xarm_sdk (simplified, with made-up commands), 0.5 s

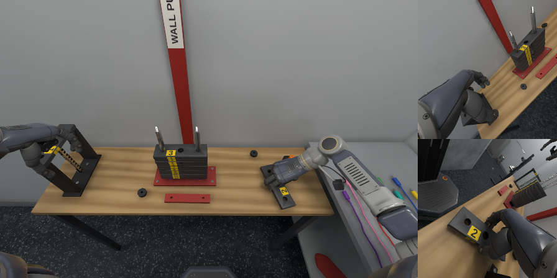R 446 -265 788, 13 7 -99, -25 97 3, 49, tips 15 15 125, 23 79 126, 6 79 126, -10 40 60, -21 40 54. L 373 363 1052, 0 -1 -100, -96 26 0, 64, tips 15 -7 124, 24 -86 125, 6 -86 125, -10 -41 66, -22 -39 60. Base. Head 0 48. Camera 114 -1 1415, 67 0 -74, 0 -100 0
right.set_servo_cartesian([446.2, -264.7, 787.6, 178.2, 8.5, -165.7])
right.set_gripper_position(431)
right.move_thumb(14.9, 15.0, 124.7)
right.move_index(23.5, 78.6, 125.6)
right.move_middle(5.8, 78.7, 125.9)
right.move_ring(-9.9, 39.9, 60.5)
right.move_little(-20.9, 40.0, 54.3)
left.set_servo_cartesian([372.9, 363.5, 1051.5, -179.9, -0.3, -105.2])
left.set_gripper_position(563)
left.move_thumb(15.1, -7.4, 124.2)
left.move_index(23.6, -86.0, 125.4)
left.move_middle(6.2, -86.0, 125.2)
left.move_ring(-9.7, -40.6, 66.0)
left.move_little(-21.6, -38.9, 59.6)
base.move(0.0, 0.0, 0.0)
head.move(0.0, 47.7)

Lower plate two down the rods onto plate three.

right.set_servo_cartesian([440.8, -207.8, 876.1, 178.3, 8.6, -182.3])
right.set_gripper_position(302)
right.move_thumb(17.8, 53.9, 112.4)
right.move_index(21.7, 57.2, 120.8)
right.move_middle(5.3, 57.4, 118.9)
right.move_ring(-9.8, 41.3, 56.9)
right.move_little(-20.8, 40.2, 52.0)
left.set_servo_cartesian([371.2, 364.1, 1051.9, -179.8, -0.4, -105.2])
left.set_gripper_position(560)
left.move_thumb(15.8, -7.7, 124.2)
left.move_index(23.5, -86.2, 125.5)
left.move_middle(6.2, -86.3, 125.3)
left.move_ring(-9.7, -40.6, 66.2)
left.move_little(-21.4, -39.5, 59.8)
base.move(0.0, -0.1, 0.0)
head.move(0.1, 47.7)
